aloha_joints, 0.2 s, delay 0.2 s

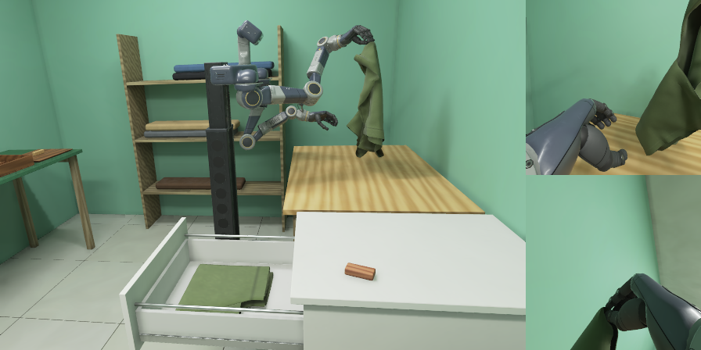R joints -25 93 -35 54 -52 -91 45, 632 -21 829, 73 -52 -45, 37 -26 89, 0, tips 14 38 125, 21 51 126, 3 51 126, -12 47 122, -28 49 109. L joints 43 -17 -36 131 16 -44 21, 472 163 409, 64 -48 -59, -76 -51 -41, 52, tips 15 -14 124, 21 -80 125, 4 -80 125, -12 -81 122, -28 -83 109. Torso joints 586. Base. Camera 350 -1801 747, -13 94 -30, 99 12 -4
[0.758, -0.292, -0.621, 2.286, 0.272, -0.764, 0.372, 0.54, 0.015, -0.014, 0.124, 0.021, -0.080, 0.125, 0.004, -0.080, 0.125, -0.012, -0.081, 0.122, -0.028, -0.083, 0.109, -0.441, 1.622, -0.607, 0.949, -0.915, -1.580, 0.780, 0.00, 0.014, 0.038, 0.125, 0.021, 0.051, 0.126, 0.003, 0.051, 0.126, -0.012, 0.047, 0.122, -0.028, 0.049, 0.109, 0.586, 0.000, 0.000, 0.000]

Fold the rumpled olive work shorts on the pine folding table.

[0.707, -0.244, -0.547, 2.287, 0.361, -0.801, 0.161, 0.54, 0.015, -0.013, 0.124, 0.021, -0.080, 0.125, 0.004, -0.080, 0.125, -0.012, -0.081, 0.122, -0.027, -0.083, 0.109, -0.420, 1.563, -0.600, 1.010, -0.919, -1.615, 0.779, 0.00, 0.019, 0.072, 0.108, 0.019, 0.033, 0.117, 0.005, 0.040, 0.120, -0.012, 0.047, 0.122, -0.028, 0.049, 0.109, 0.586, 0.000, 0.000, 0.000]
